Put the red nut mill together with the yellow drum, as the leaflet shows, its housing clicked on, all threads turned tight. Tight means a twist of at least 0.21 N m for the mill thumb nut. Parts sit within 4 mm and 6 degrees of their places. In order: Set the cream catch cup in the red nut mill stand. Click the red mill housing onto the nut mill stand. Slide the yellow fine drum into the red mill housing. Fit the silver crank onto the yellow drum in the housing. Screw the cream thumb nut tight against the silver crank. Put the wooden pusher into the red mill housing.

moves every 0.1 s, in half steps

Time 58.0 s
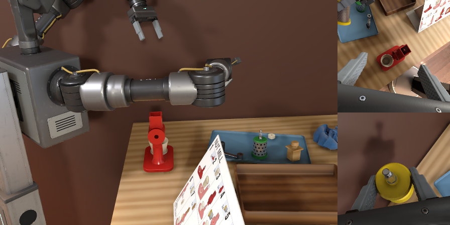C524 R547613605506535593573563472055e526584480 L486573600536582456432490427090e395529640

R412380505544450513500e495508475 L602548563489484478500e536560529
R416384503543452512500e498506492 L594554565491484477500
R421392502538456512500 L582550561492486480500
R437420500530466509500 L560538546494488484500
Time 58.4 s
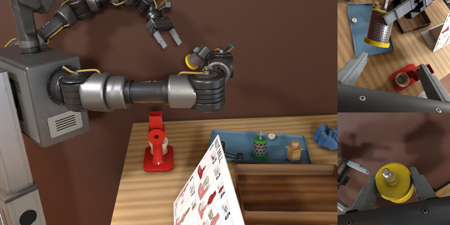C524 R531592605475509596570571511055e525585477 L503583611550574455438494421090e403542645

R460448499520478506500 L538522529498492489500
R481472496511488502500 L520508514
L504502501
hold
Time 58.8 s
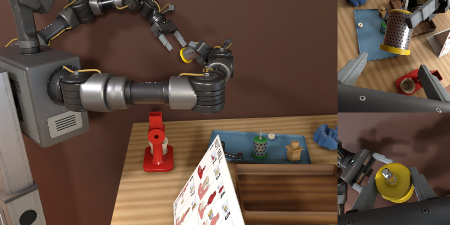C524 R526585605465500594566570525055e525587479 L509586615555571456441496420090e405546646

hold
hold
hold
R499500502
hold
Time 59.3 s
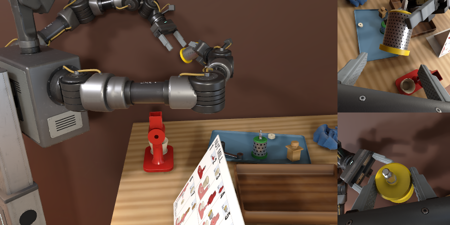C524 R526585605465500594566571525055e525587479 L509586615555571456441496419090e405546646

hold
hold
L509510494498500499500
L519524486
L528534480498498499500
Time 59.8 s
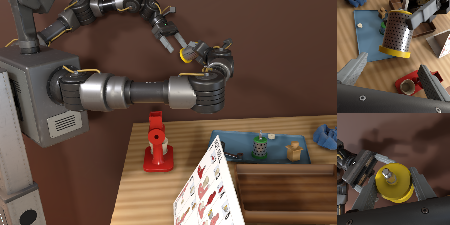C524 R526585605465500594566570525055e525587479 L510588614555571456441496419090e407548646

L530536477
L526534479
L519524484
R497498501 L508514491
